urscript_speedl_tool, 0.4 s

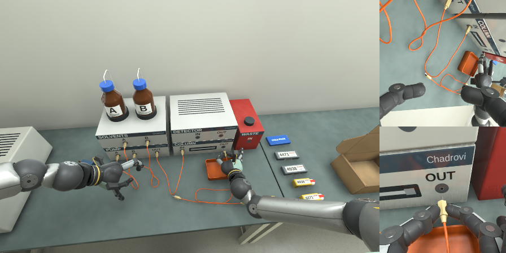R 175 749 481, -6 42 91, 100 1 7, 4, tips 0 -11 144, 23 80 145, 0 10 146, -23 79 145. L -198 616 310, 55 73 39, 60 -68 42, 40, tips 0 30 129, 23 -100 131, 0 -28 131, -23 -102 129. Base. Camera 798, 0 75 66, 100 0 0

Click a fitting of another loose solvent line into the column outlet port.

speedl(in_tool([0.004, 0.000, 0.010, -0.03, 0.00, 0.01]), a=5) # right
rq_move(255) # right
set_thumb([0.000, 0.000, 0.000]) # right
set_index([0.000, 0.000, 0.000]) # right
set_middle([0.000, 0.000, 0.000]) # right
set_ring([0.000, 0.000, 0.000]) # right
speedl(in_tool([0.000, 0.000, 0.000, 0.00, 0.00, 0.00]), a=5) # left
rq_move(173) # left
set_thumb([0.000, 0.000, 0.000]) # left
set_index([0.000, 0.000, 0.000]) # left
set_middle([0.000, 0.000, 0.000]) # left
set_ring([0.000, 0.000, 0.000]) # left
set_base([0.000, 0.000, 0.000])
